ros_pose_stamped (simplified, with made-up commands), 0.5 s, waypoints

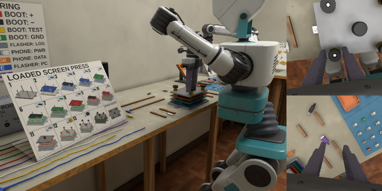R 341 -303 146, 0 0 -100, -78 -63 0, 40. L 287 48 103, 0 0 -100, -15 -99 0, 38. Base. Camera -136 1072 390, 56 -78 -28, -82 -58 -1
right_pose: {position: {x: 0.3412, y: -0.3034, z: 0.1461}, orientation: {x: 0.903, y: -0.430, z: 0.001, w: 0.001}}
right_gripper: {position: 0.0405}
left_pose: {position: {x: 0.2866, y: 0.0484, z: 0.1025}, orientation: {x: -0.997, y: 0.076, z: 0.002, w: 0.001}}
left_gripper: {position: 0.0383}
base: {forward: 0.0000, left: 0.0000, turn_left: 0.000}

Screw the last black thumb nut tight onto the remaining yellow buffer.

right_pose: {position: {x: 0.3410, y: -0.3036, z: 0.1464}, orientation: {x: 0.903, y: -0.430, z: 0.001, w: 0.001}}
left_pose: {position: {x: 0.2845, y: 0.0493, z: 0.1021}, orientation: {x: -0.874, y: -0.486, z: 0.000, w: 0.002}}
left_gripper: {position: 0.0233}
